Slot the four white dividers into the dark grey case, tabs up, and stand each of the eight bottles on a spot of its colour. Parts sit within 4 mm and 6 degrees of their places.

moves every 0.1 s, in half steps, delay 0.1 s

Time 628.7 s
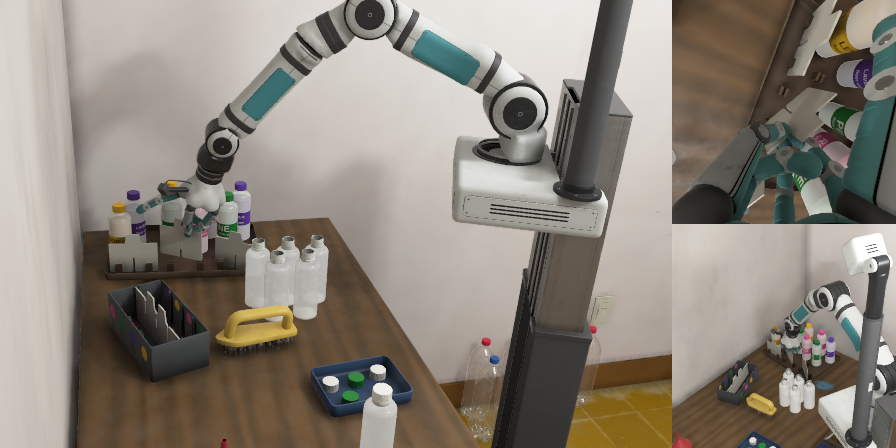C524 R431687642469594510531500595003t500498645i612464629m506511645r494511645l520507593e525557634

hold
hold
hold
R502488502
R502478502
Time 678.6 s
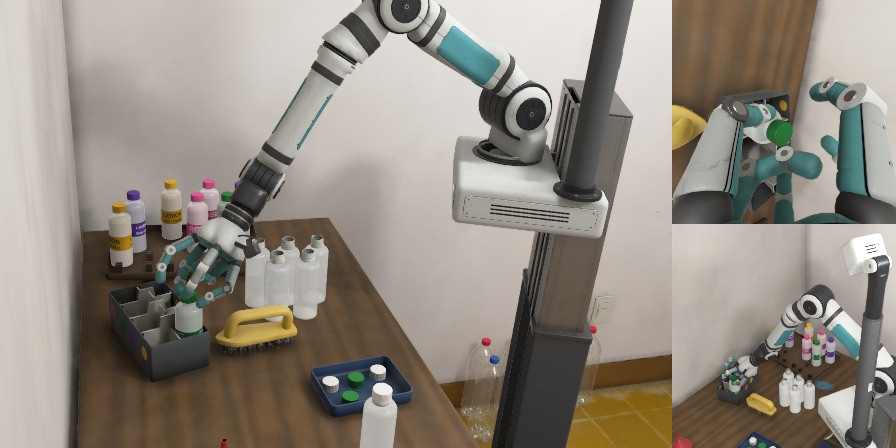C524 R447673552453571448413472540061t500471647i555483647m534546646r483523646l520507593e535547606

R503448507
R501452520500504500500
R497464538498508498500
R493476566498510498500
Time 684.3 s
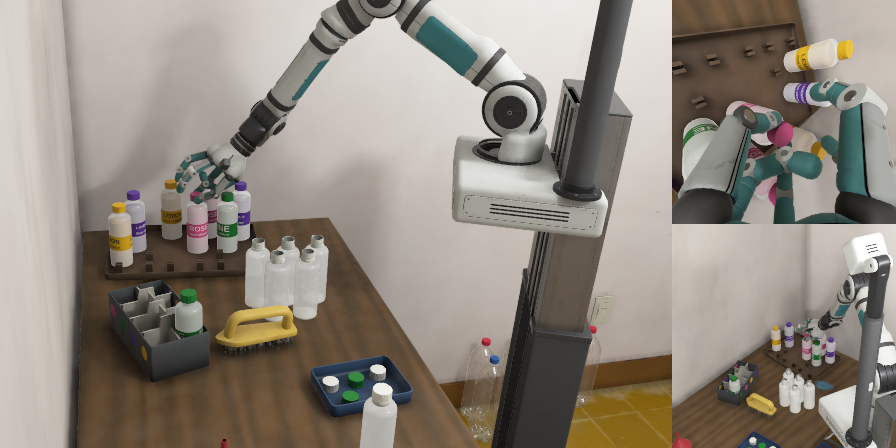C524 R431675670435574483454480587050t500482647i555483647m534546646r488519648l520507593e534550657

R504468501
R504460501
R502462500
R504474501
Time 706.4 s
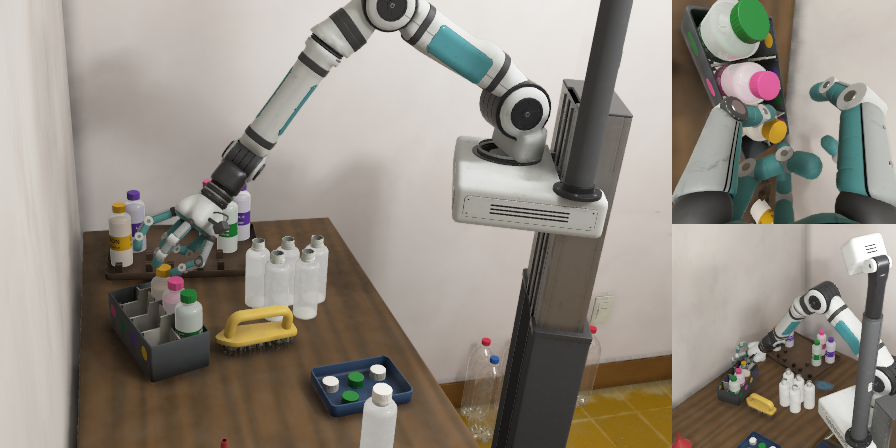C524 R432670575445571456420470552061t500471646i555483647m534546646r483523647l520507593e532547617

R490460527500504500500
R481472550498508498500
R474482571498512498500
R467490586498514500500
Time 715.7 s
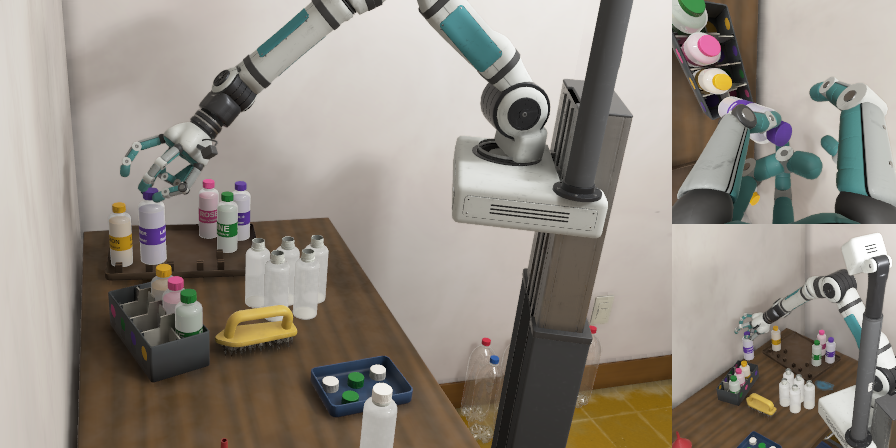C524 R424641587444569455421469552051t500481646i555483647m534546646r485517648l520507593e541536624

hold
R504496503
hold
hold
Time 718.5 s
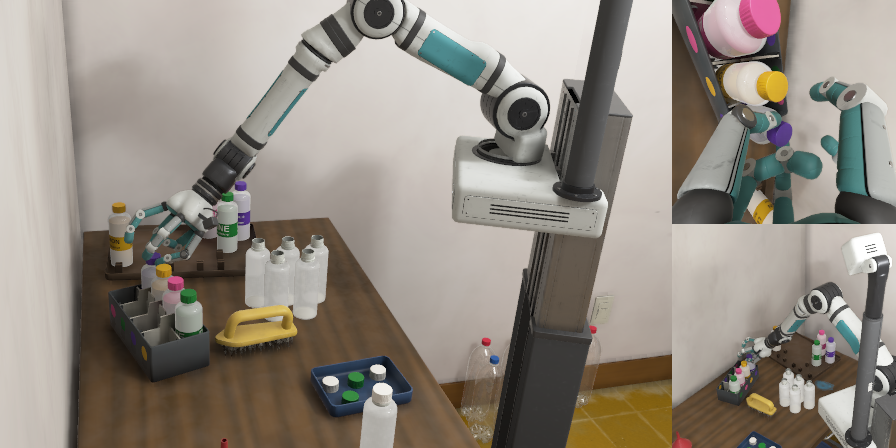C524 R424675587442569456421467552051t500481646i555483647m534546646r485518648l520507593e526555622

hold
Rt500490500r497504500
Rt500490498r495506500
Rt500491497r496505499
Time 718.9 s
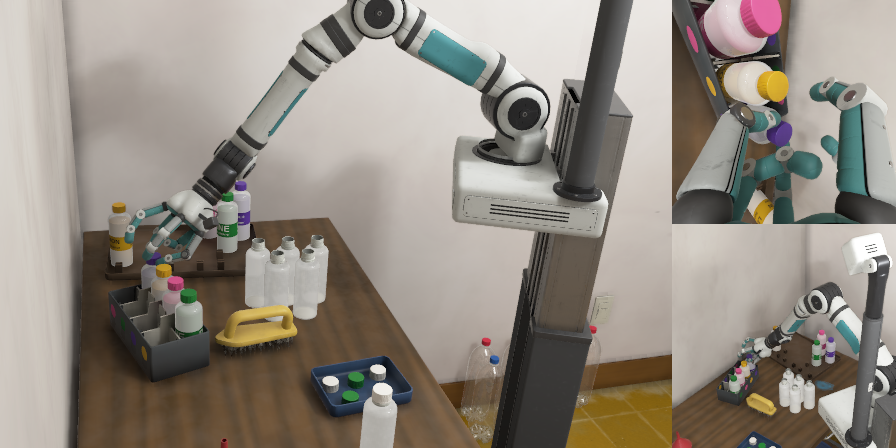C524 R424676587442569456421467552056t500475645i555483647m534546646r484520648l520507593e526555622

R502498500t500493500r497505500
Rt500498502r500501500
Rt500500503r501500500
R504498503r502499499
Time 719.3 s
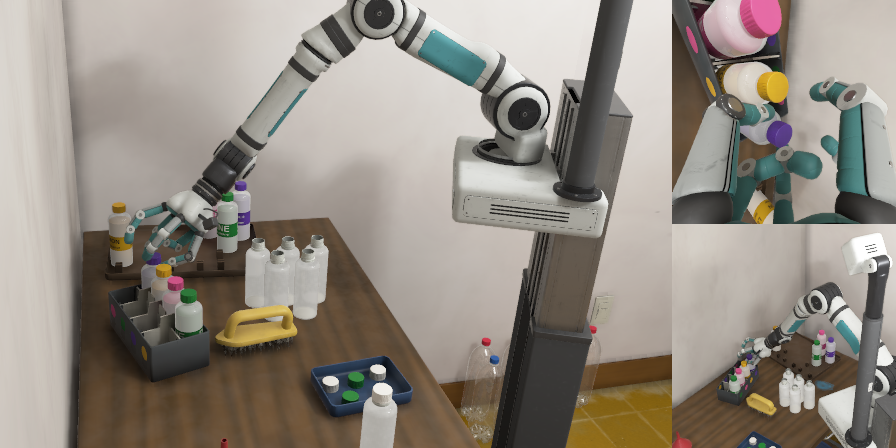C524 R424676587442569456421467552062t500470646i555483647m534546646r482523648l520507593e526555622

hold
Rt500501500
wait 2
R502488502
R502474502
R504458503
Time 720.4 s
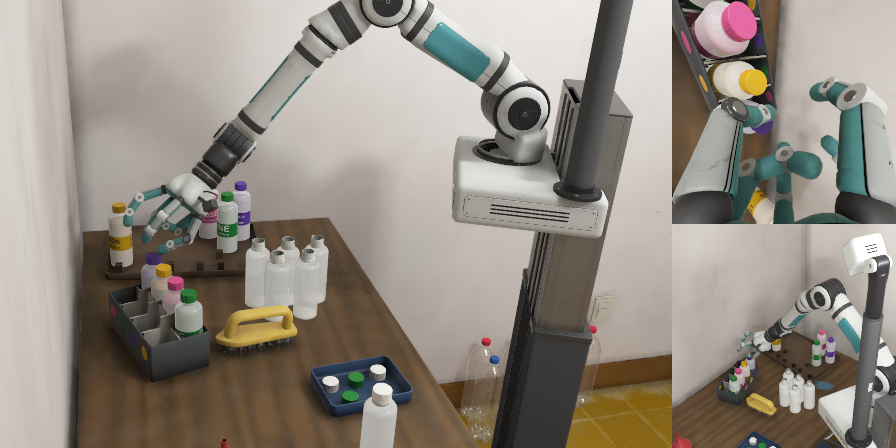C524 R423665589442569457422467553060t500471647i555483647m534546646r483522647l520507593e531548624

R461482573496512497500
R453492586496516497500
R450494592496518497500
R450496594496518497500
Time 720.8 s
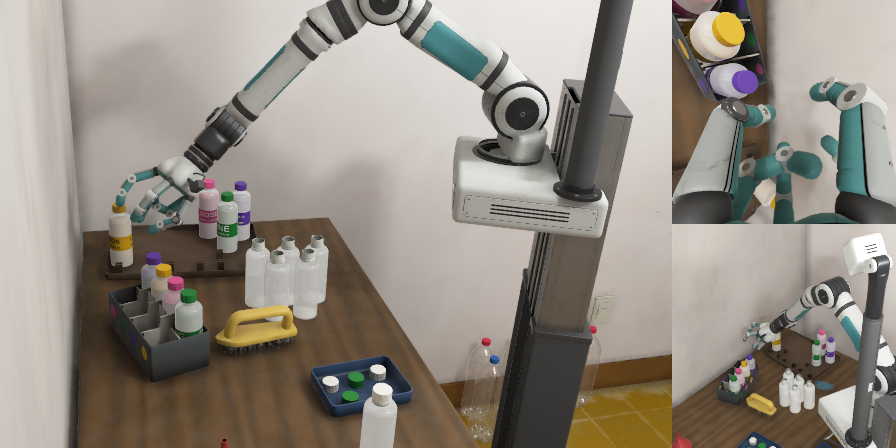C524 R414662605439569461427470562060t500471647i555483647m534546646r483522647l520507593e528551631

R450496594496518499500
R450496594496518499500
R450494596494516499500
R450496594494516499500
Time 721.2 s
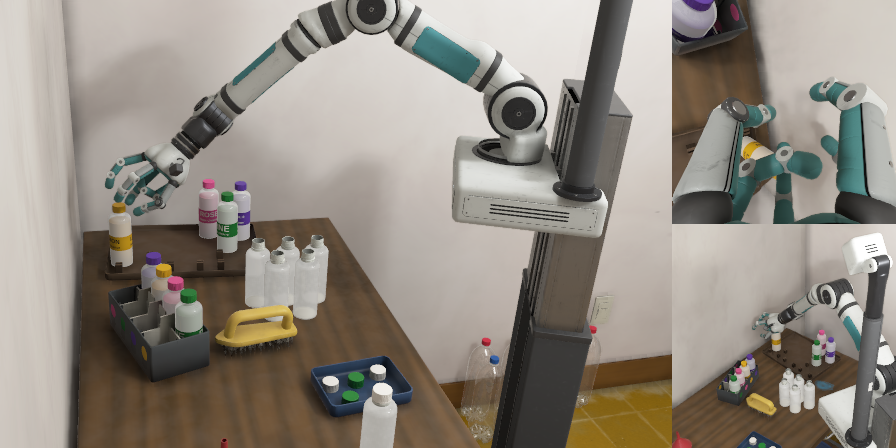C524 R401662629435569467436474573060t500471647i555483647m534546646r483522647l520507593e524558640

R453500590496518497500
R461506575498516500500
R471514558498510500500
R485518536498506500500
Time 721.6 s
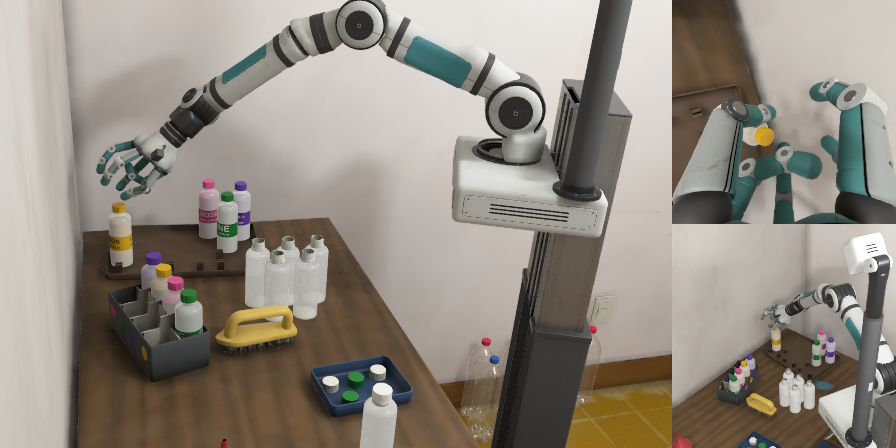C524 R393663644433569472444477579060t500471647i555483647m534546646r483522647l520507593e521568646

R494518515
R499510504500502502500
hold
R504496501
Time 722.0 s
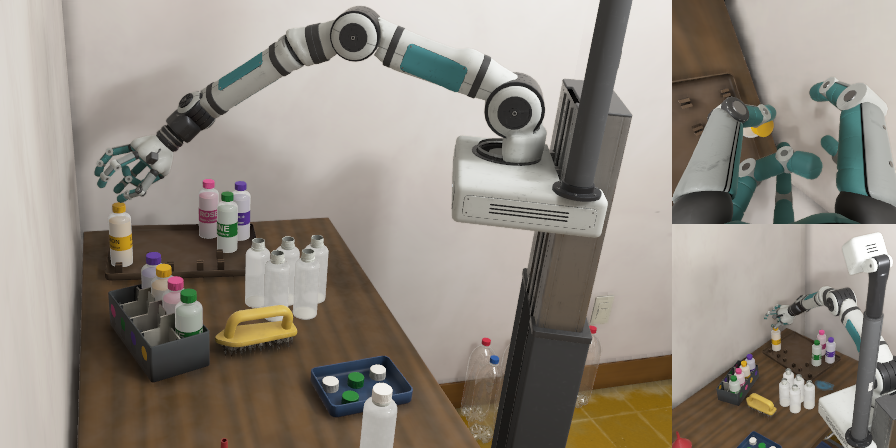C524 R391666647432569473445478581060t500471647i555483647m534546646r483522647l520507593e520571647

hold
hold
hold
R502506500
R502516500
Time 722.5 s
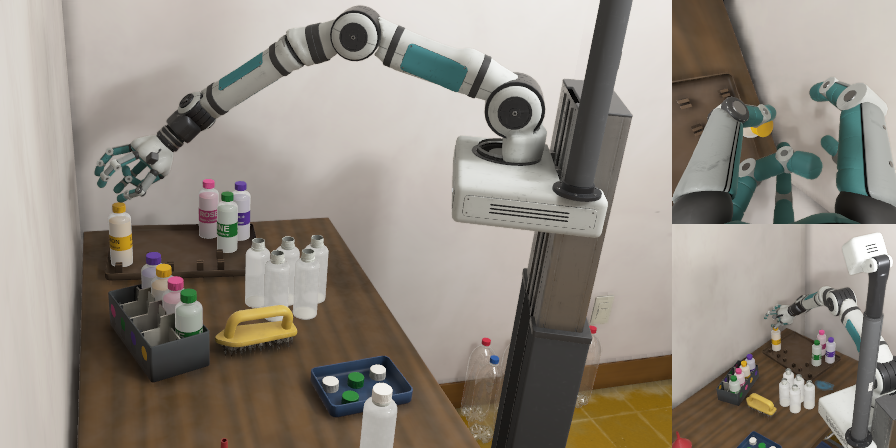C524 R391666647432568473446477581060t500471647i555483647m534546646r483522647l520507593e520572647

R504530503
R504536503
R502530502
R502520500
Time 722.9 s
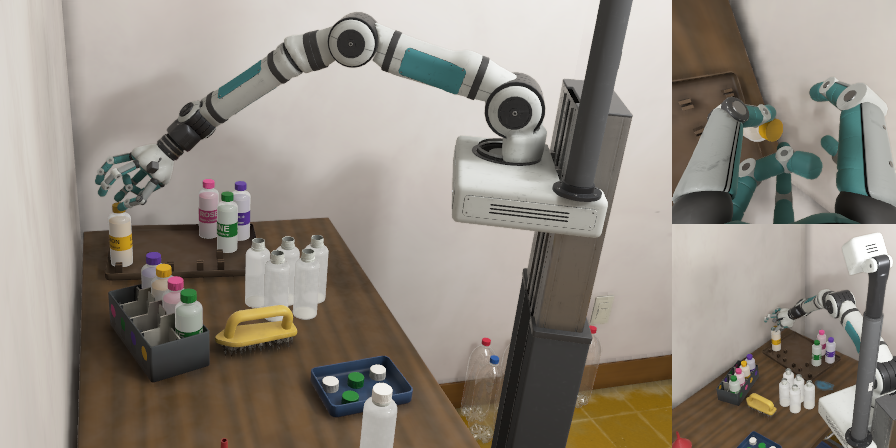C524 R391674647432569473445478581060t500471647i555483647m534546646r483522647l520507593e518576647

R504508501
hold
hold
Rt500510500r505494500
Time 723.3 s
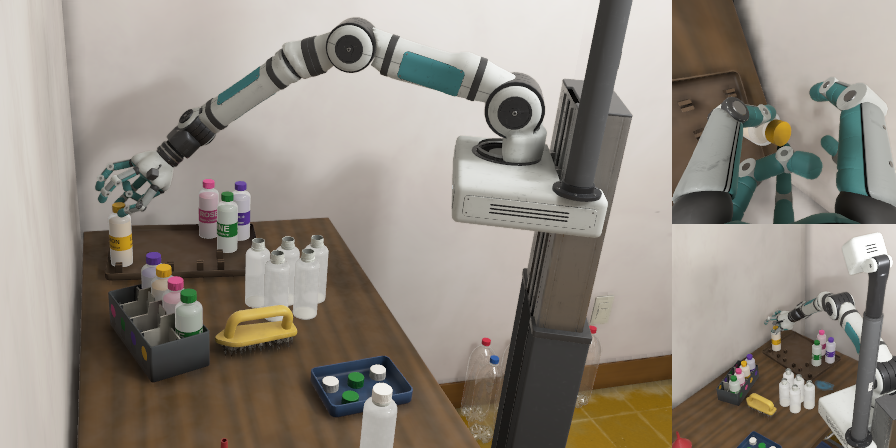C524 R391675647432568473446477581060t500471647i555483647m534546646r483522647l520507593e518577647

hold
hold
Rt500505500
Rt500507499r503495499
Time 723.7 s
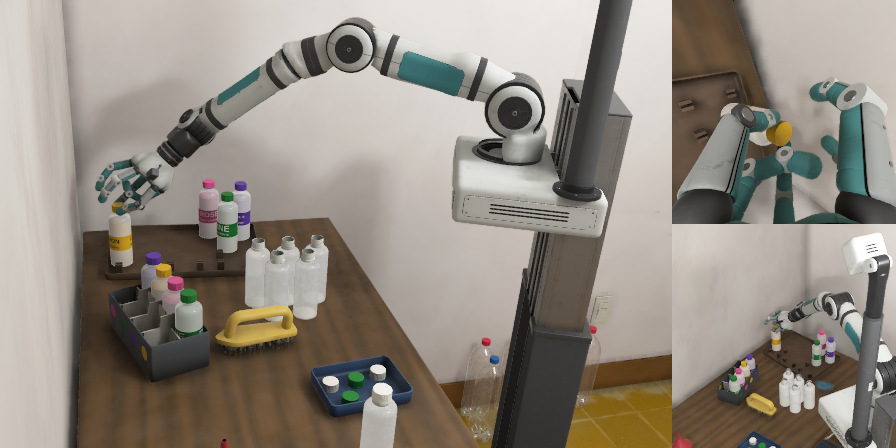C524 R391675647432568473446478581052t500479647i555483647m534546646r487519648l520507593e518577647

Rt500508498r504492498
Rt500509496r505490496
Rt500509495r506487494
Rt500509493r505485493
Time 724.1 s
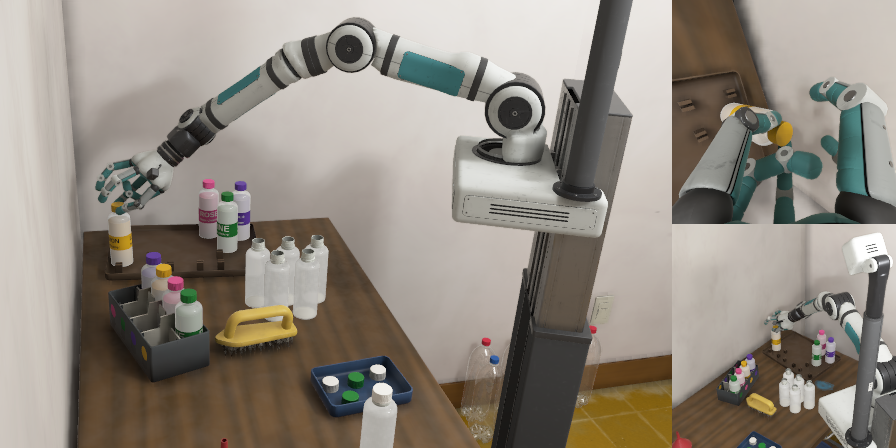C524 R391675647432569473446478581050t500482647i555483647m534546646r487520648l520507593e518577647

Rt500508493
hold
hold
R504490501
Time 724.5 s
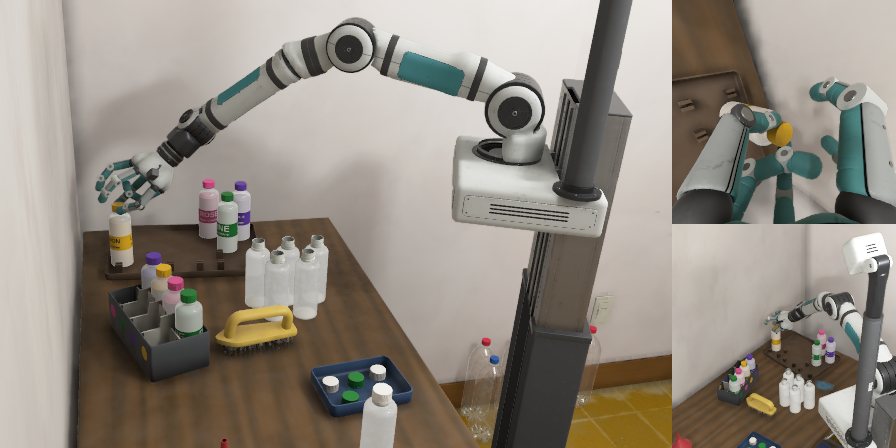C524 R391675647432569473446477581050t500481645i555483647m534546646r487518648l520507593e518577647

R504480501
R502466500
R504456503
R504462503
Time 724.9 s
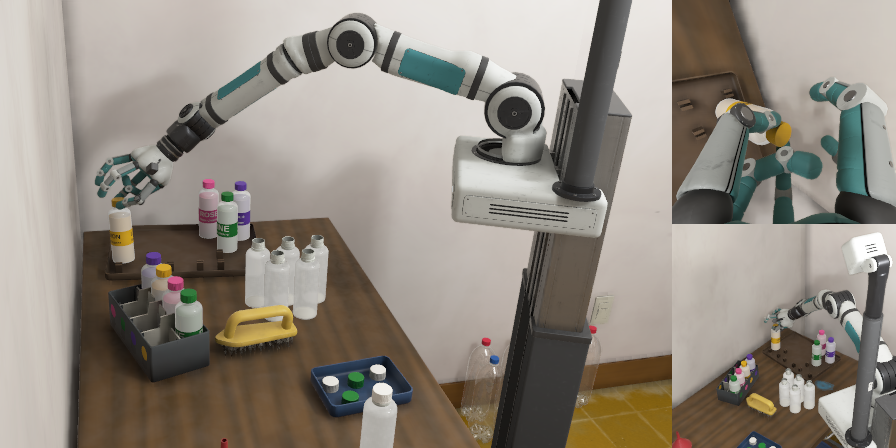C524 R391670647432569473446477581051t500481645i555483647m534546646r486518648l520507593e519573647

R504472503
R504486501
hold
hold
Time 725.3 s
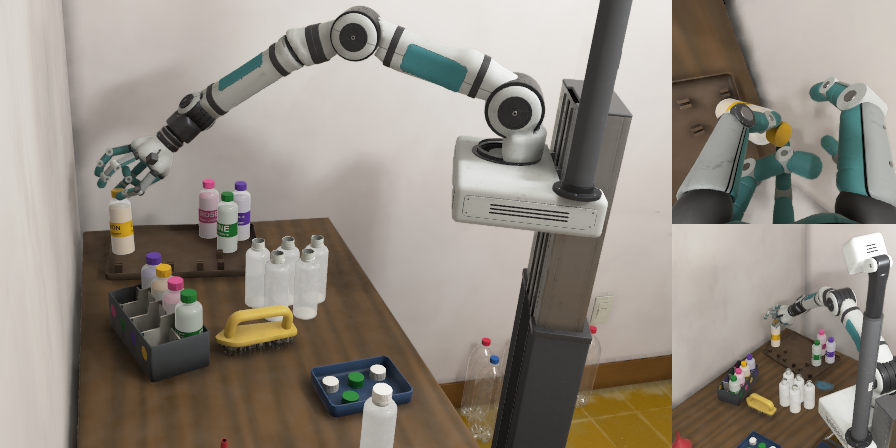C524 R391667647432569473446478581051t500481645i555483647m534546646r486518648l520507593e520571647

hold
R504490503
R504480501
R504464499500498500500
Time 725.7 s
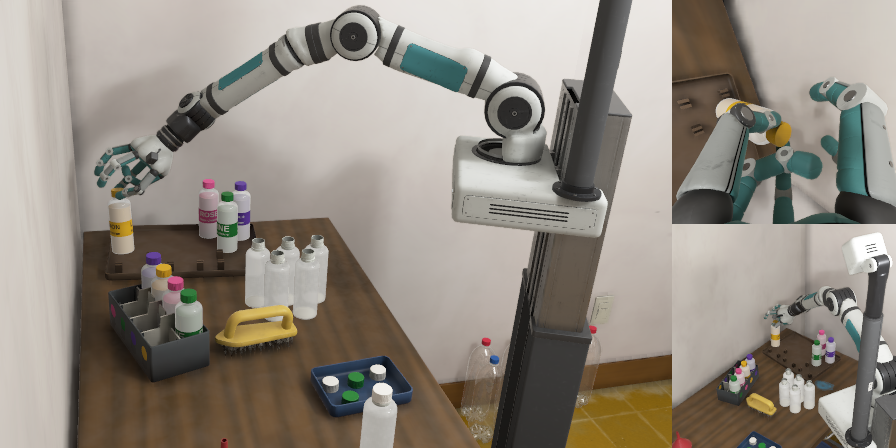C524 R391665647432568473446477581051t500481645i555483647m534546646r486518648l520507593e520570647

R507450495
R510434489500498500500
R513422478500496500500
R522420463502492500500
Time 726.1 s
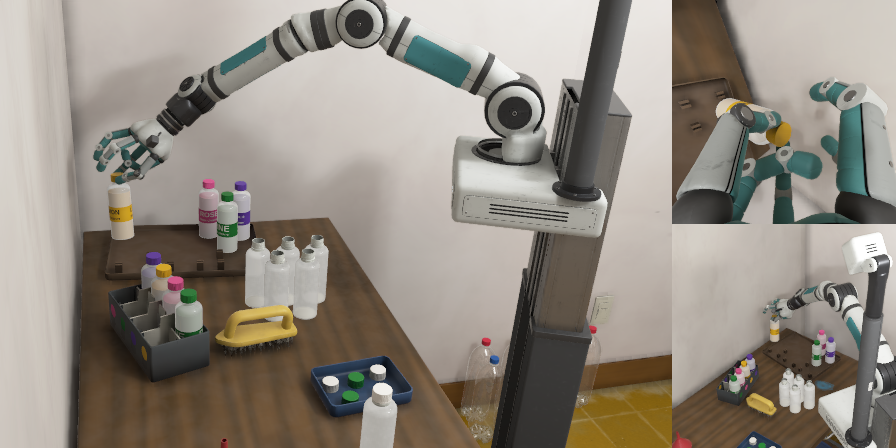C524 R392652644433569472444477580051t500481645i555483647m534546646r486518648l520507593e524561645

R528424449502490500500
R534436434502488500500
R537448423502486500500
R541460415500484502500
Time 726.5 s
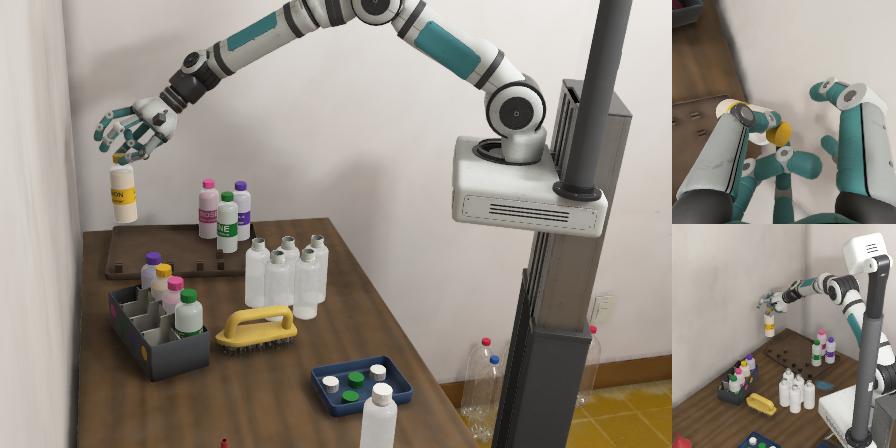C524 R400637627435569467436475573051t500481645i555483647m534546646r486517648l520507593e530549639

R543470411500482502500
R545482410502482502500
R545488410502482502500
R545492410502482500500
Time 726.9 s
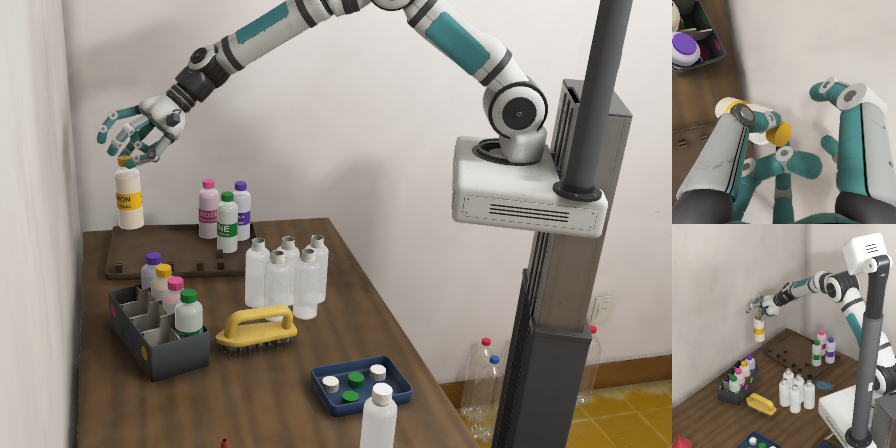C524 R407634609438568460429473565051t500481645i555483647m534546646r486517648l520507593e535542632

R546494408502482500500
R546496408500482502500
R545494410500482502500
R545494410502482502500
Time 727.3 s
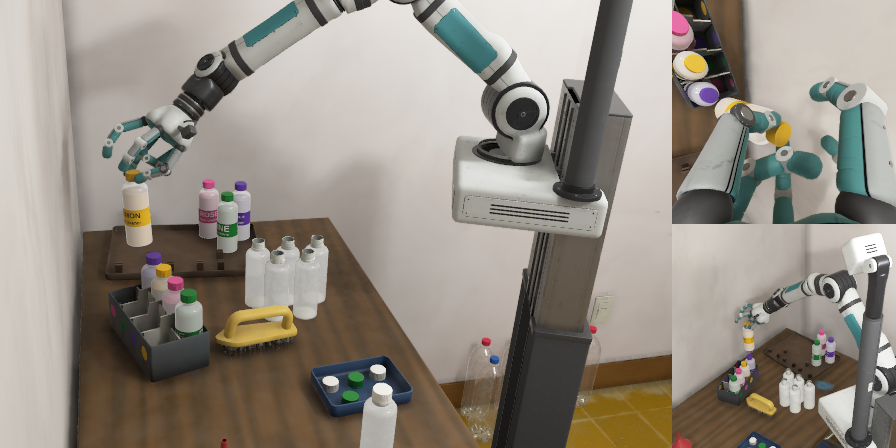C524 R417634588444568453421472554051t500481645i555483647m534546646r486517648l520507593e539538625

R546494408502482502500
R548494408500482502500
R545494410500482502500
R545496410500482502500
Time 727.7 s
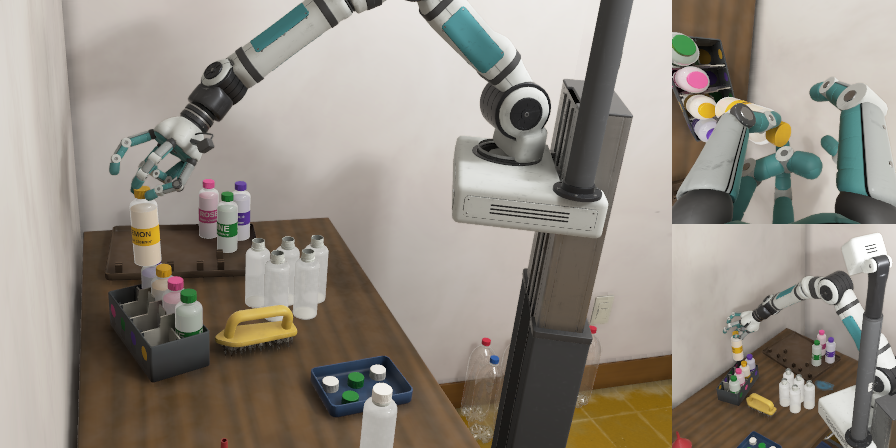C524 R427633565450568446414470542051t500481645i555483647m534546646r485517648l520507593e542536618

R545500412500484502500
R539508423500486502500
R533514436502486502500
R525522453500490502500
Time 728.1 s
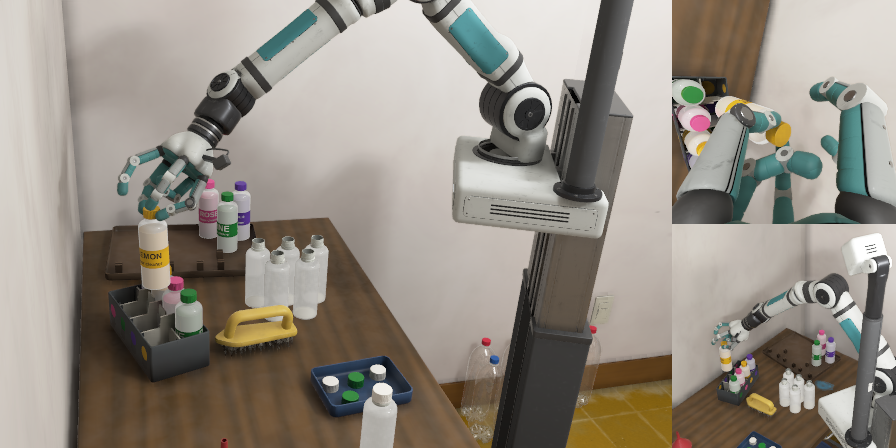C524 R434636549454568442411468533051t500481645i555483647m534546646r485517648l520507593e543536612

R516526470500494502500
R510524485
R507516497
hold
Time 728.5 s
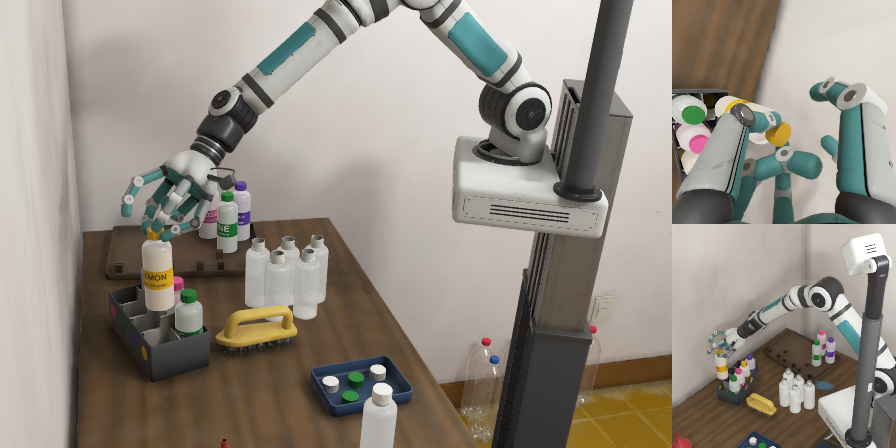C524 R436641545455567441411468531051t500481645i555483647m534546646r485517648l520507593e542539609

R504500503
hold
hold
R504504503500498500500
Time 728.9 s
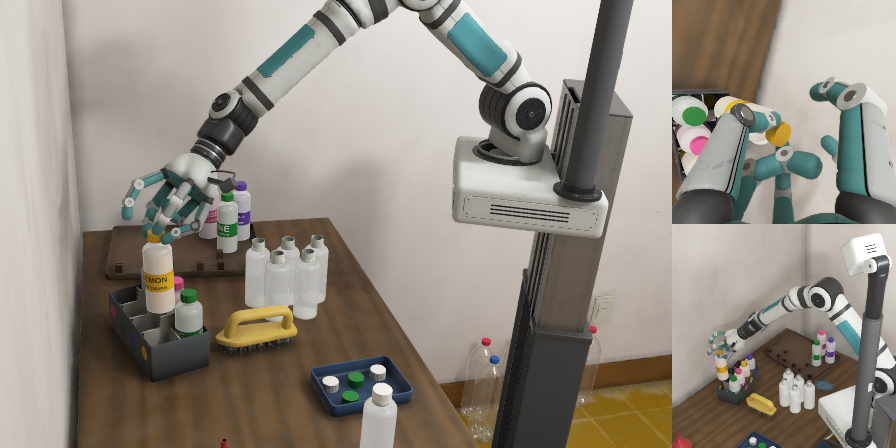C524 R436642545455567441411468531051t500481645i555483647m534546646r485517648l520507593e541539609

R504516503
R504532503500500502500
R504544503
R504548503
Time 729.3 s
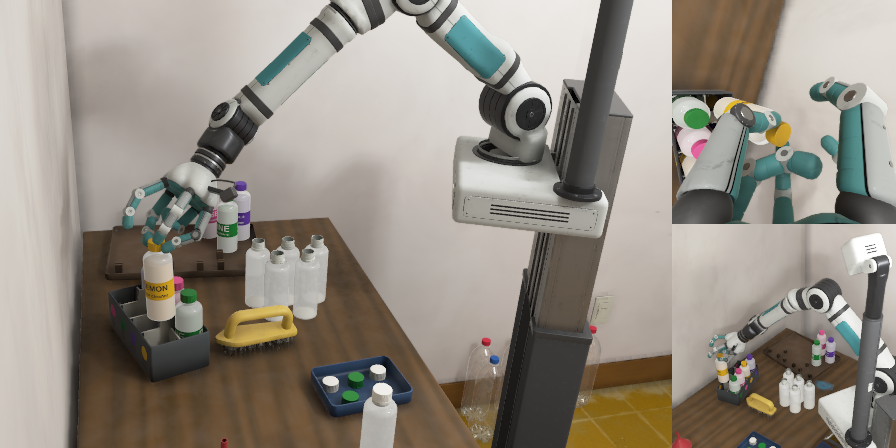C524 R436649545455567441411467530051t500481645i555483647m534546646r485517648l520507593e539542608

R504542503
R504534503
R504528503
R504526503
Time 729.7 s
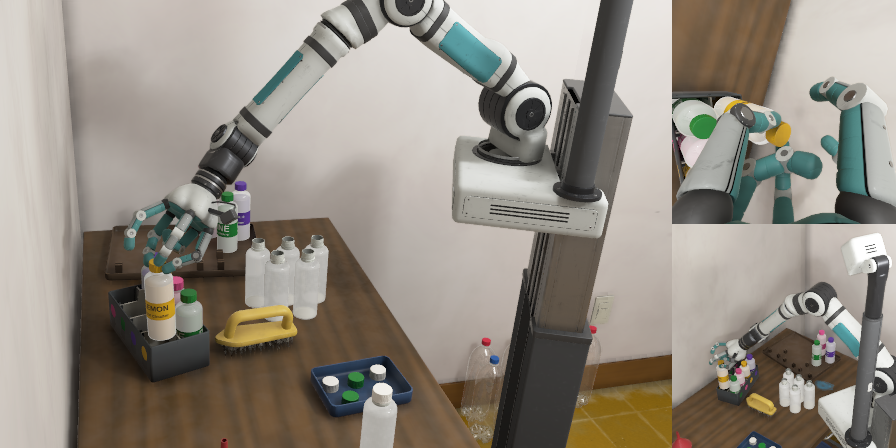C524 R436658545455567441411467530051t500481645i555483647m534546646r485517648l520507593e535547607

R504528503
R504540503
R502550502
R504552503
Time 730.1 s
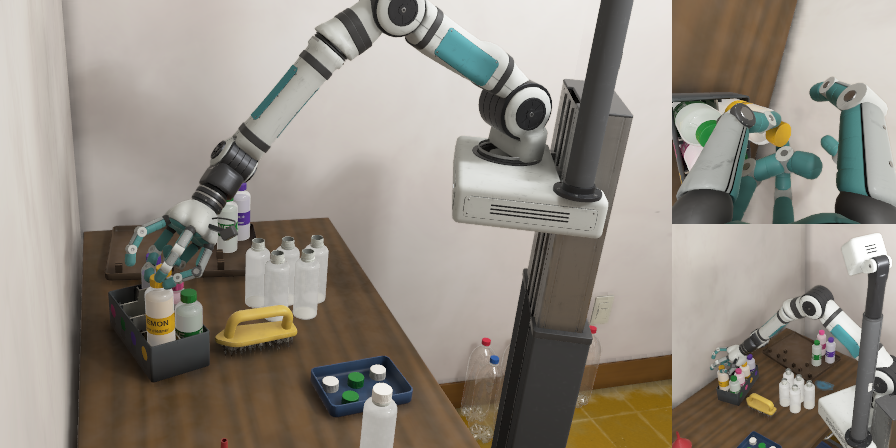C524 R436667545455567441411467530051t500481645i555483647m534546646r485517648l520507593e532552606

R504544503
R504530503
R504518503
R504506503
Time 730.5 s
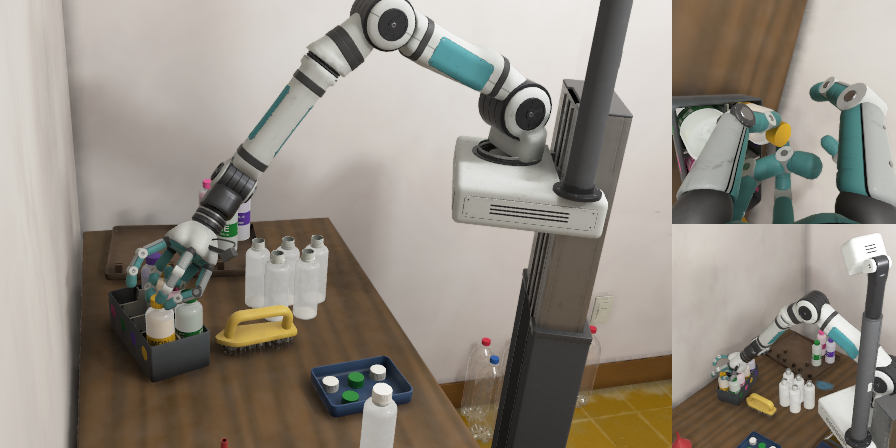C524 R436675545455567441411467530051t500481645i555483647m534546646r485517648l520507593e529557605

hold
hold
Rt500490500r496506500
Rt500489499l500499500
Rt500490497r496506499
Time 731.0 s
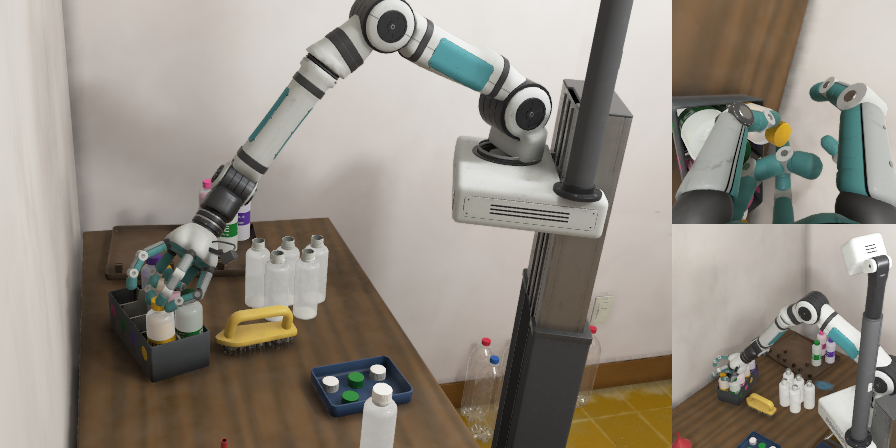C524 R436675545455567441411467530057t500474645i555483647m534546646r483520648l520507593e529557605

Rt500495499r498504500
R502500500t500502501r500500501
Rt500504502r501498501l499500500
Rl499501500
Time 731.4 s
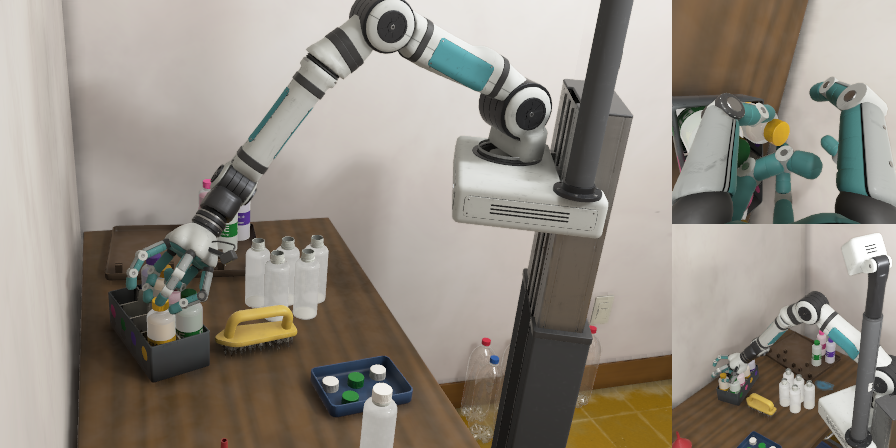C524 R436675544455567441411467530060t500473645i555483647m534546646r482522648l520506593e529558605

R504498503t500503501l499501501
Rl499501502
hold
Rl500499502
Rl501499500
R502494502
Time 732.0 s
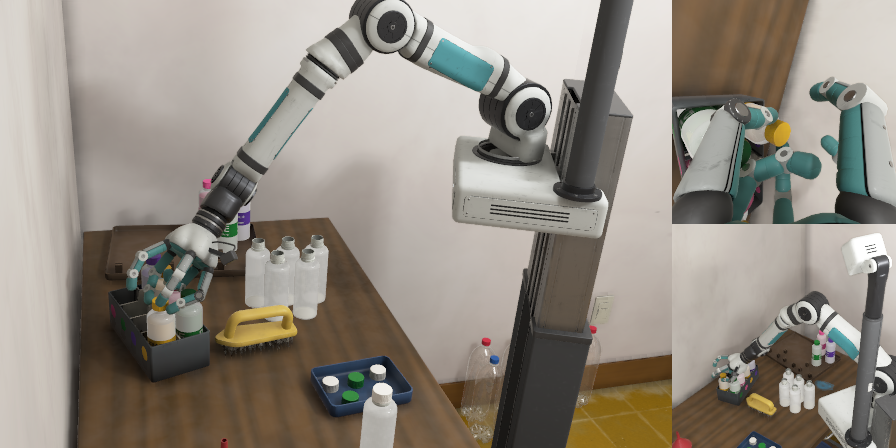C524 R436675545455567441411467530057t500475646i555483647m534546646r483521648l520507594e529558605

R502488502l501499498
R504476503l501499498
R504460503t500498500r500501499l500500499
R503450505
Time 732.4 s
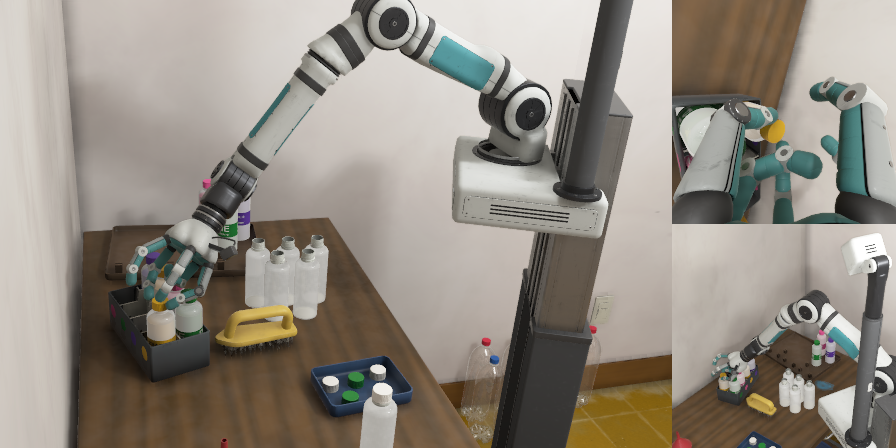C524 R436671545455567441411467530058t500475646i555483647m534546646r483521648l520506593e530555605

R504452517500502500500t500497501r501502499
R507462535500506500500
R509474562500510498500
R512484583500514498500
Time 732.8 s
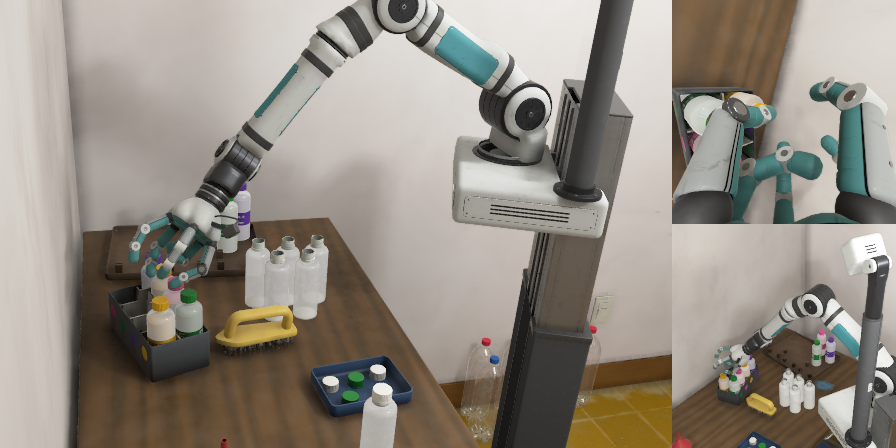C524 R437662554452567443412468535060t500472647i555483647m534546646r484523647l520506593e534547609

R514492597503518496500
R515496603503518496500
R515496605501518496500
R515498605501520496500
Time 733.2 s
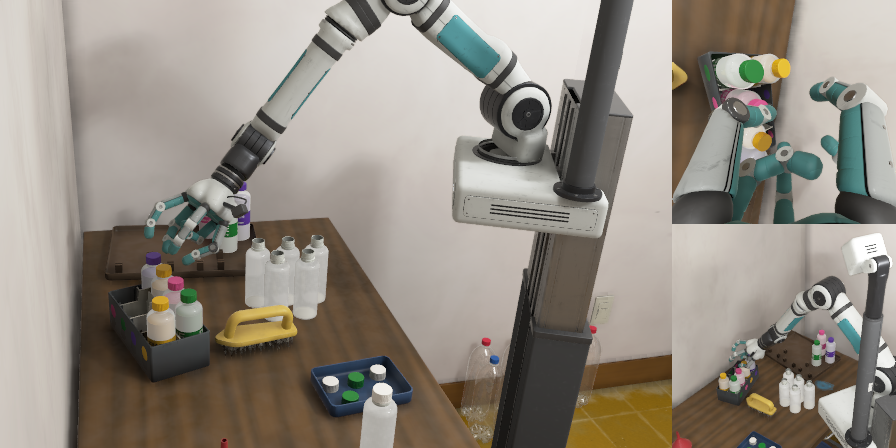C524 R440662574448569450416469545060t500472647i555483647m534546646r484523647l520506593e537541618

R515498605501520496500
R515498605500518498500
R515498605500518498500
R513496603501520496500
